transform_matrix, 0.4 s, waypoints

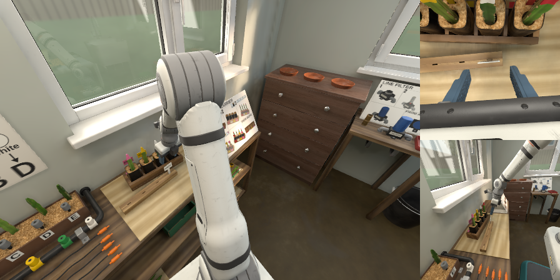R 566 -75 158, 27 6 -96, 22 -97 0, 62. Camera -7 100 730, 63 -45 -64, -59 -81 0
matrix: 0.936 0.224 0.273 0.566 0.214 -0.975 0.063 -0.075 0.280 -0.001 -0.960 0.158; gripper: 0.062

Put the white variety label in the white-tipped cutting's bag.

matrix: 0.934 0.234 0.269 0.582 0.224 -0.972 0.067 -0.069 0.277 -0.002 -0.961 0.086
